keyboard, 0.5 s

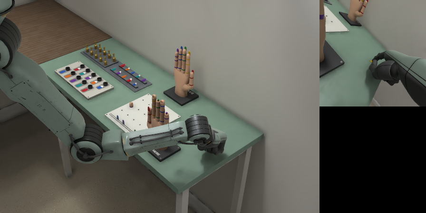R 171 1059 1100, 1 100 1, 57 -1 82, 0, tips 41 93 113, 37 131 145, 7 48 77, -13 45 71. Base. Camera 1066, 0 60 80, 100 0 0

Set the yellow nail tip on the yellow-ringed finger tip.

> a8 r6 s4 index 0 1 0
